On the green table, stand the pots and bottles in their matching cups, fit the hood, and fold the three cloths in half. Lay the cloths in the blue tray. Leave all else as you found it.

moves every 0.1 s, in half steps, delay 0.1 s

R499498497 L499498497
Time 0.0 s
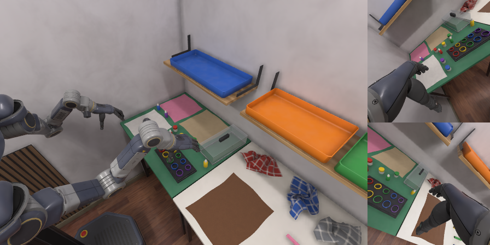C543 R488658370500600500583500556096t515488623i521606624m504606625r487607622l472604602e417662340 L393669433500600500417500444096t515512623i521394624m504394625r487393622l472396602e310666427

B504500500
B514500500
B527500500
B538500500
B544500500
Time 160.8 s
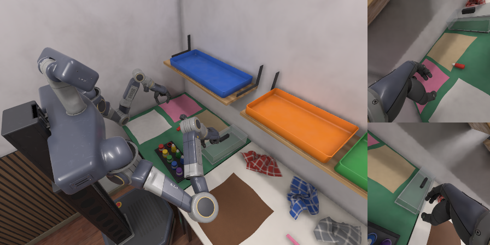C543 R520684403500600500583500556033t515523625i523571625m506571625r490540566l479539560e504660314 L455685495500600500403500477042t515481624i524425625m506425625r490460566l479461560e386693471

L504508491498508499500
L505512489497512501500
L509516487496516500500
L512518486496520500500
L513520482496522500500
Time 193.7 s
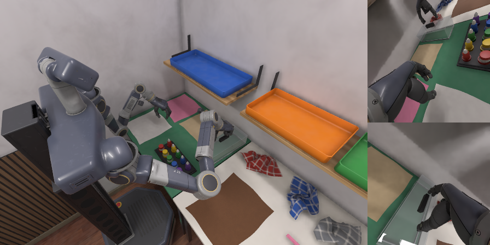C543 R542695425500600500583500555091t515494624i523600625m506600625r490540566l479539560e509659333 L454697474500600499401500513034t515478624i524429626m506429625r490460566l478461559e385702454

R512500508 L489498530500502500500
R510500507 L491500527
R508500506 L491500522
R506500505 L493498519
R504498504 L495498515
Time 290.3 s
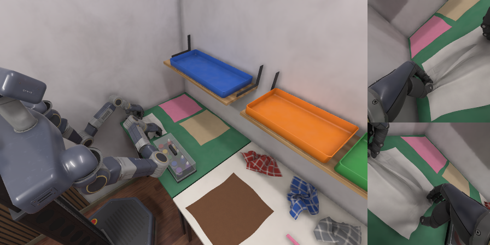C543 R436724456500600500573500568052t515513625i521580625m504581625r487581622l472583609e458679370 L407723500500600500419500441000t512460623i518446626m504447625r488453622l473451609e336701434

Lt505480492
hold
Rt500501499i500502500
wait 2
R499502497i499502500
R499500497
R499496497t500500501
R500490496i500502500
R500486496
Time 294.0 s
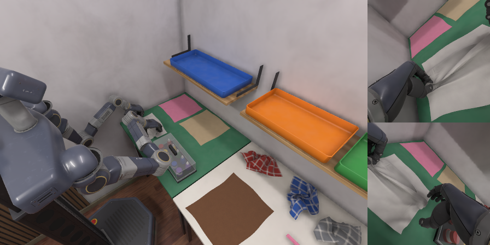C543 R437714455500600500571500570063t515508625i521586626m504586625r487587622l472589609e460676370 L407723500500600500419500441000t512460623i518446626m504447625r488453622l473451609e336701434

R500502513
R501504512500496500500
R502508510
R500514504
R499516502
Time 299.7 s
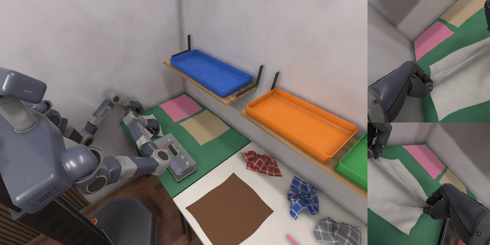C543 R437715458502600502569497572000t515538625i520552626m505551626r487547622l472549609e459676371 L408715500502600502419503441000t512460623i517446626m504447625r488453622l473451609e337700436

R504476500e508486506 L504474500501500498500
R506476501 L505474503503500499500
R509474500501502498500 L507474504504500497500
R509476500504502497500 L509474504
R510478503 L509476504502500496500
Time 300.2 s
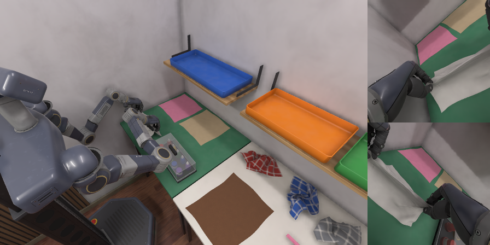C543 R439709459504600504570495571000t515538625i520552626m505550626r487547622l472549609e461673373 L409708501504600503419505441000t512460623i517446626m504447625r488453622l473451609e338698439

R512478504504502497500 L511478505
R513480505 L513478506501500498500
R513480505 L514480507502500496500
R515482505503502499500 L514482507504498497500
R517482506504502497500 L514482507
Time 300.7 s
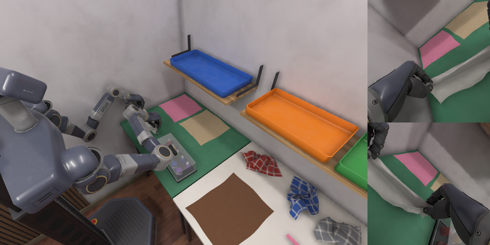C543 R443703461505600506571492570000t515538625i520552626m505550626r487547622l472549609e462671373 L413703504507600505419508441000t512460623i517446626m504447625r488453622l473451609e340696443

R517482506m500494497 L516482508502500496500
R517484506504500497500 L515482510502500496500
R517484506504502497500 L515484510
R517484506 L516484508504500497500
R515484505503502499500 L516484508
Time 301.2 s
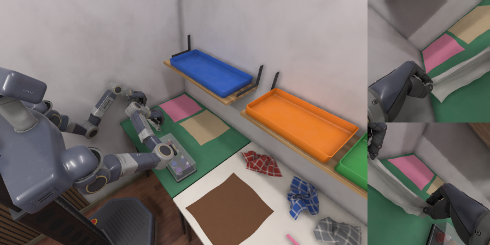C543 R447699464508599509572488568000t515538625i520552626m504550626r487547622l472549609e463669374 L418698507509599506420511441000t512460623i517446626m504447625r488453622l473451609e343693447

R513486505504500497500e506488501 L512486508501498498500
R513488505 L510486507501498498500
R512490504 L509488504504500497500
R508492502503502499500 L509490504
R506492501 L505492503
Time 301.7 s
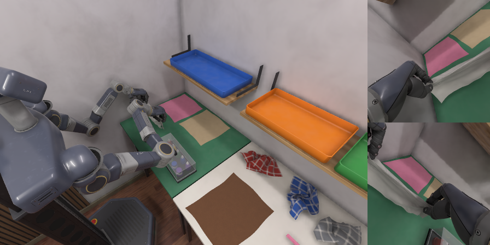C543 R451696466509599510572487568000t515538625i520552626m504550626r487547622l472549609e464666375 L421695509511599508421514441000t512460623i517446626m504447625r488453622l473451609e345691449

L502494501
R501496498
hold
hold
hold
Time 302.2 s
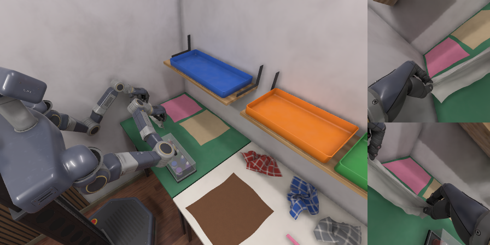C543 R452695466509599511572486567000t515538625i520552626m504550626r487547622l472549609e464666375 L422694509511599508421514441000t512460623i517446626m504447625r488453622l473451609e345690450

hold
hold
hold
hold
hold
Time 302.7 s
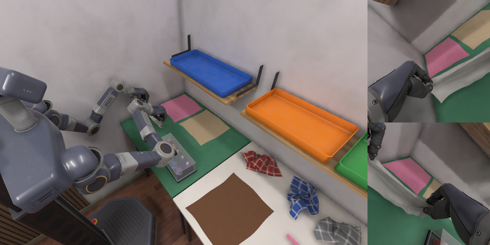C543 R452695466509599511572486567000t515538625i520552626m504550626r487547622l472549609e464666375 L422694509511599508421514441000t512460623i517446626m504447625r488453622l473451609e345690450

hold
R504500497 L503500499
R505502498 L504502502
R506504501501500498500 L505504503501500498500
R508506502 L507506504
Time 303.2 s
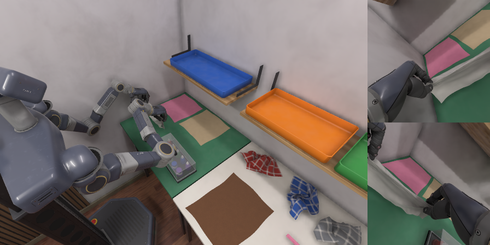C543 R452695467509599511572486567000t515538625i520552626m504550626r487547622l472549609e465666375 L423695510511599508421514441000t512460623i517446626m504447625r488453622l473451609e345690450

R510510503503502499500 L509508504501500498500
R513512502 L511510505504500497500
R513514502504502497500 L509514504504500497500
R509516500504502496500 L508516502502500496500
R502518496504500496500 L503516499504500496500
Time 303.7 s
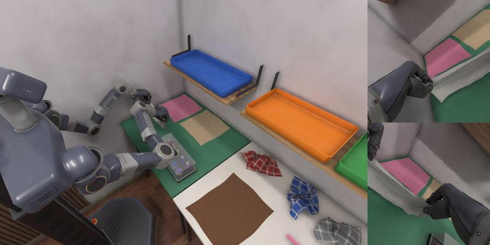C543 R455699468511598513573483566000t515538625i520552626m504550626r487547622l472549609e464667374 L425698512513599510421517441000t512460623i517446626m504447625r488453622l473451609e346690449

R498518495504500497500 L497518496504500496500
R493516492504500497500 L492516494
R489516490504500496500 L488514492504500497500
R488516489e500508496 L487516491504500496500e481516484
R488516489504500497500e500506496 L485516490503500495500
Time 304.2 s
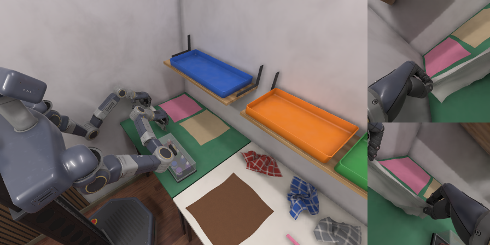C543 R454704467515598516573478565000t515538625i520552626m504550626r487547622l472549609e463671372 L424703510517598513422521442000t512460623i517446626m504447625r488453622l473451609e344694445

R488514489504500497500 L487514491502500496500
R488514489502500496500 L487514491504500497500
R490516488502500496500 L487514491504500497500
R488516489504500497500 L487516491502500496500
R488514489504500497500 L487514491503500495500
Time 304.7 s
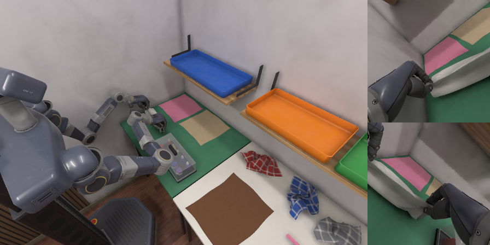C543 R451708465517597519572474565000t515538625i520552626m504550626r487547622l472549609e463673370 L421708508520597515422525442000t512460623i517446626m504447625r488453622l473451609e340698439

R488514489504500497500 L485514490
R488514487504502497500 L485514490504500497500
R488516487503500495500 L488514489504500497500
R488514489 L487514491504500497500
R488514489504500497500 L485514490504500497500
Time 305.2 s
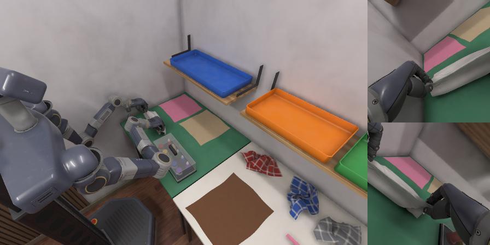C543 R447713462521595521571470564000t515538625i520552626m504550626r487547622l472549609e461677368 L418712506523596517423529443000t512460623i517446626m504447625r488453622l473451609e337702432

R486514488504500497500 L485512490504500496500
R486512488504500497500 L485512490
R484510487504500497500 L483512489502500496500
R485512486502500496500e496504498 L483510489502500496500
R485512486502500496500 L483508489504500497500
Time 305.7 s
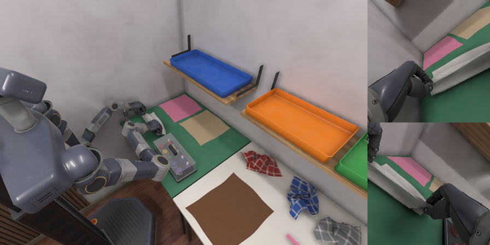C543 R443716460523594524570466563000t515538625i520552626m504550626r487547622l472549609e459680367 L414716504527594520424533444000t512460623i517446626m504447625r488453622l473451609e335704425

R486508488504500497500 L483510489504500497500
R484508487504500497500 L484510487502498496500
R484508487502500496500 L483506489502498496500
R483508485502500496500 L481506488504500497500
R483508485 L482506487504502497500
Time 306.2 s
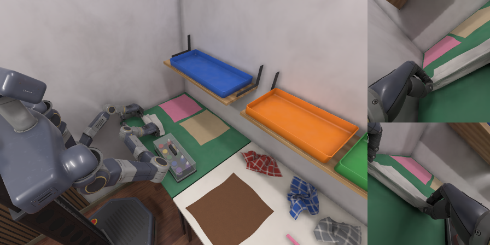C543 R439719457526593526569463562000t515538625i520552626m504550626r487547622l472549609e458682366 L409719501529593522426537444000t512460623i517446626m504447625r488453622l473451609e333706417

R483506485503500499500 L482504487502500496500
R482504487504500497500 L479504487502500496500
R482504487 L479504487
R482502487501500498500e496502503 L483502489503500499500
R486500488e498500504 L485502490
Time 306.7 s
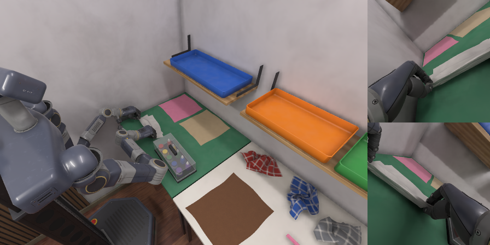C543 R434721454528592528568460561000t515538625i520552626m504550626r487547622l472549609e455684365 L405720498532592524427540445000t512460623i517446626m504447624r488453622l473451609e332707409

R489500490501500498500e497502501 L487500491501500498500
R491502491e497502501 L490500493
R495500493 L494500495
hold
hold
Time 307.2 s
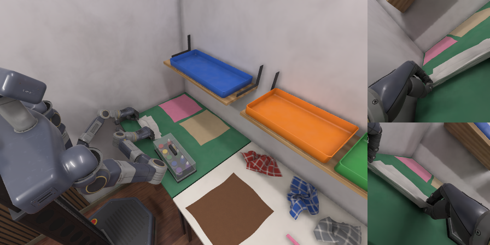C543 R432721452529591529568459561000t515538625i520552626m504550626r487547622l472549609e455685366 L402721496533591524427541445000t512460623i517446626m504447624r488453622l473451609e332707405

hold
Rt502518493i500488496m500497497r500503500l499503500 Lt505483493i502515494m500502498r499497500l499497501
Rt501503498i501502500m499508500r500511501l498510501 Lt504498498i503501499m500493500r499489501l498491502
Rt500486499i501518500m499521501r499520501l499521501 Lt503515501i503484500m500484501r499479502l498478501
Rt500481500i499519500m500524501r500521500l501524500 Lt502522502i502479500m500486501r500480500l500476500
Rt500481500i500520498m500516499r501513499 Lt500521502i501481500m500486501r501487499
Rt500490500i500511499r501509499 Lt500510500i500491499r501492499l502493499
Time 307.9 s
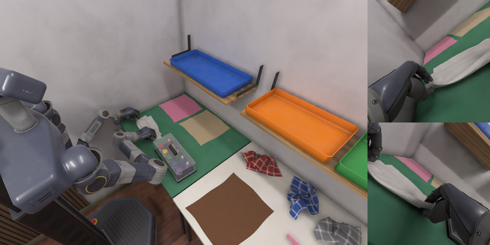C543 R432721452529591529568459561024t515528625i521565627m504569627r487566623l471569610e455685365 L402721496533591524427541445023t515472624i521434626m504433625r487434623l471431611e332707405

Ri500505499m500501499r500506499l501503499 Lr500494499l501497499
Ri500501500
Rr500502500 Lr500498500
Rt500497500
hold
L499496497
R499498497
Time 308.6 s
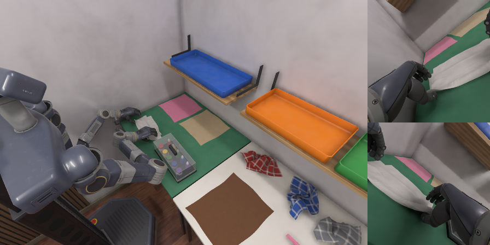C543 R432721452529591529568459561041t515519624i521575625m504575625r487576622l473577609e455685365 L402721496533591524427541445042t515482624i521425625m504425626r487425622l472423609e332707405

hold
Rt499497500
R500496500 L500496500
hold
Rt500501500
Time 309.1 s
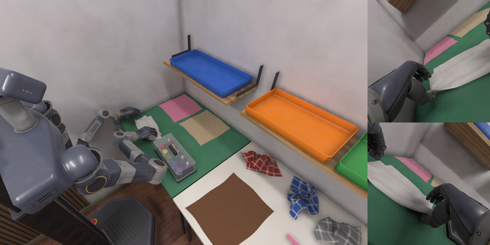C543 R432721452529591529568459561044t515516624i521575625m504575625r487576622l473577609e455685365 L402720496533591524427541445042t515482624i521425625m504425626r487425622l472423609e332707406

R499498497 L499498497
L499496497
R499498497t500501500
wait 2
R499496497 L499496497
R499494497 L497494496
R497490496 L497492496499500502500
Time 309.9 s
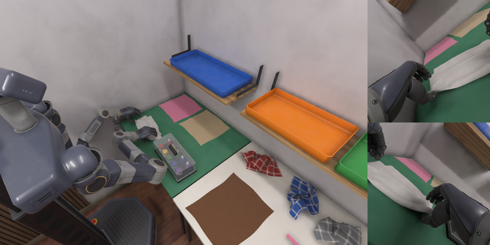C543 R432720452529591529568459561042t515518624i521575625m504575625r487576622l473577609e455685366 L402720496533591524427541445042t515482624i521425625m504425626r487425622l472423609e332707406

R496488496499500502500 L496488496
R496486496498500504500 L496486494499500502500
R494484495 L495484493498500504500
R494482495496500503500 L494480495498500504500
R492482494496500503500 L492480494498500504500
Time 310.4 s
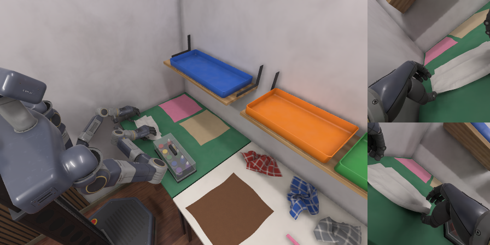C543 R431717451527592528569461561042t515518624i521575625m504575625r487576622l473577609e455684366 L401717495531592523426538445042t515482624i521425625m504425626r487425622l472423609e332707406

R492480494498500504500 L492480494498500504500
R492480494498500504500 L493480492498500504500
R492480494496500503500 L495480493496500503500
R493482492496500503500 L495482493496500503500
R494482495498500504500 L492482494498500504500
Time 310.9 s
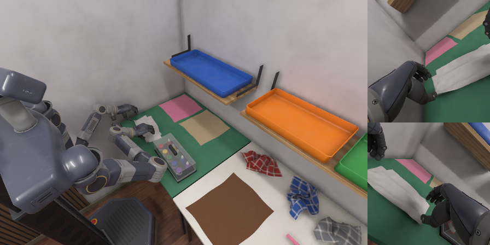C543 R429712450525594525570465562042t515518624i521575625m504575625r487576622l473577609e455683368 L399712493528594521425535444042t515482624i521425625m504425626r487425622l472423609e332707409

R494482495498500504500 L494482495498500504500
R494486495e503490508 L496484496
R496488496499500502500 L496488496499500502500
R497492496 L496490496499500502500
R499494497 L497492496
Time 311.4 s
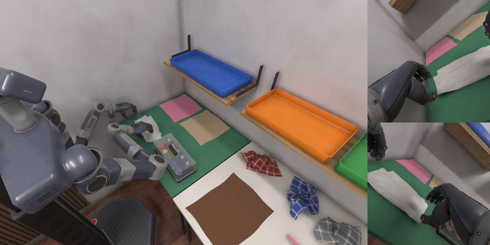C543 R427708449522595523571468563042t515518624i521575625m504575625r487576622l473577609e455682369 L398708492525595519424532443042t515482624i521425625m504425626r487425622l472423609e332707411

R499496497
hold
hold
R501500498497500501500 L503500499499500502500
R503500499496498503500 L507500499498500504500
R507502499496498503500 L511502501496500504500
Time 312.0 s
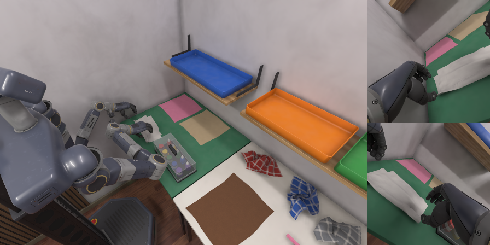C543 R427708449521595522571469563042t515518624i521575625m504575625r487576622l473577609e455682369 L397707492524595519424531443042t515482624i521425625m504425626r487425622l472423609e332707412

R509504500496498504500 L514504503496498504500
R511506501493496505500 L518506505495498506500
R513506500492496507500 L521508506493500510500
R515508501491496509500 L526506506493500510500
R515508501488496510500 L526506506493498510500
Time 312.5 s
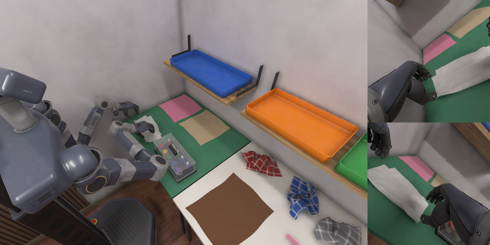C543 R429709449516597517570476567042t515518624i521575625m504575625r487576622l473577609e457682368 L402709494518597513423523441042t515482624i521425625m504425626r487425622l472423609e333705420

R517508502488496510500 L526506506493498510500
R515508501491494509500 L525508508492498512500
R517508502491494509500 L525508508493498510500
R517510502488494510500 L523506507493498510500
R515510501488496510500 L525506508493498510500
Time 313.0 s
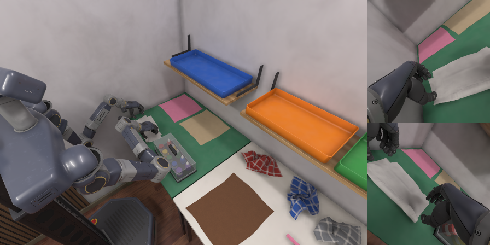C543 R434712450507599508569490572042t515518624i521575625m504575625r487576622l473577609e459681365 L409711496508599506422510438042t515482624i521425625m504425626r487425622l472423609e337702430

R515508501489496508500 L526508506493498510500e515480541
R515510501491494509500 L526508506493498510500
R514512503491494509500 L523508507493498510500
R513514502492496507500e508492502 L523512507493500510500
R511518501495498506500 L521514506494500508500
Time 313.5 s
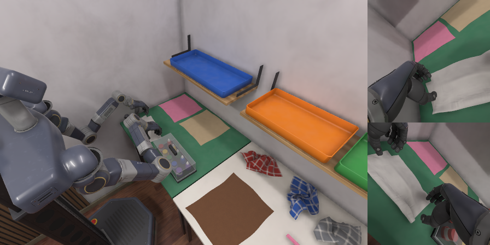C543 R437716450498600497565504576042t515518624i521575625m504575625r487576622l473577609e461680365 L415714498498600499423498436042t515482624i521425625m504425626r487425622l472423609e341697440

R508520502496498503500 L516518504496498504500
R504520500 L510522503498498504500
R503518499500500500500 L506520501499500502500
R503516499 L503518499
R503512499 L502516501
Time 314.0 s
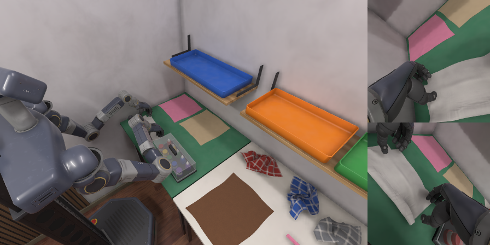C543 R439721451495600494564508577042t515518624i521575625m504575625r487576622l473577609e461680364 L419720500493600494424491436042t515482624i521425625m504425626r487425622l472423609e345695444

R501510498 L502512501
R501508498 L501508498
L499506497
R499504497
hold
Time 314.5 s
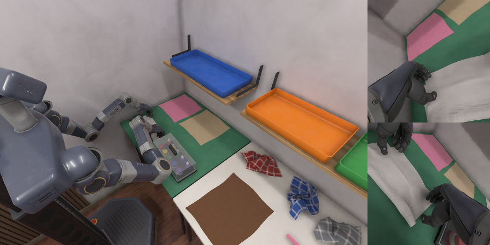C543 R440723451495600494564508577042t515518624i521575625m504575625r487576622l473577609e460681363 L420723500493600494423491436042t515482624i521425625m504425626r487425622l472423609e344695443

hold
R500504500 L498498499
R501502503 L497498501
R500502504i500502500 L495498502
R501502507 L494498504
R502502510i500504500 L494498504
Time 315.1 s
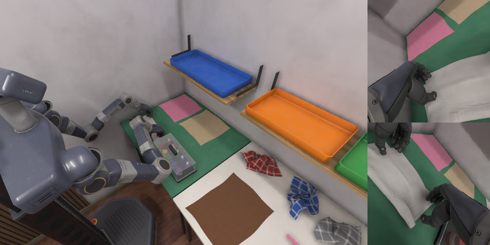C543 R440723452495600494564508576040t515518624i521572625m504575625r487576622l473577609e460681364 L419723500493600494423491436042t515482624i521425625m504425626r487425622l472423609e344696443

R503502513i500505501 L494498504
R503502513i500506501m500502501 L492500503
R504502511 L491500504
R504502511i501506501 L491498504
R504502511i501506501m501502501 L494498504
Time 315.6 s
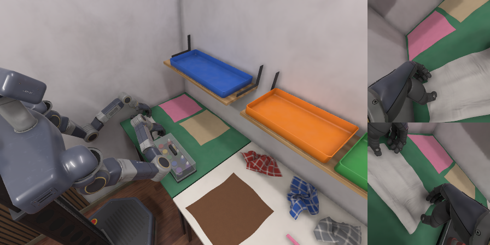C543 R441723455495600494564508576041t515518624i520573625m504574625r487576622l473577609e460680366 L417723502493600494423491436042t515482624i521425625m504425626r487425622l472423609e343696443

R504502511 L494498504
R504502511i501505501 L491498504
R504502511i501505501 L491498504
R504502511m500502500 L492498503
R502502510 L494500504
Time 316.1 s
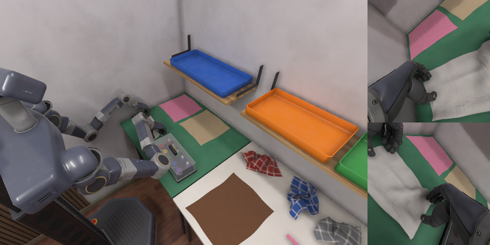C543 R442723459495600494564508577042t515518624i521576626m505575625r487576622l473577609e459679369 L415723503493600494423491436042t515482624i521425625m504425626r487425622l472423609e343696443

R502502510m499502500 L494500504
R503502508 L495498502
Ri500503500m500499500e504490506
R499502502m500499500 L498498499
Rm500499500
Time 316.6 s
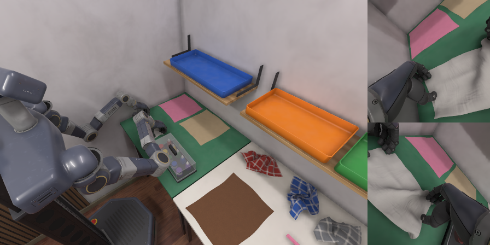C543 R443723461495600494564508576043t515518624i521576626m504576625r487576622l473577609e459677371 L414723504493600494423491436042t515482624i521425625m504425626r487425622l472423609e342696443

hold
hold
R498498499 L501496498
R499496497 L501494498
R501490498 L498492499
R501484498i500501500 L499490497
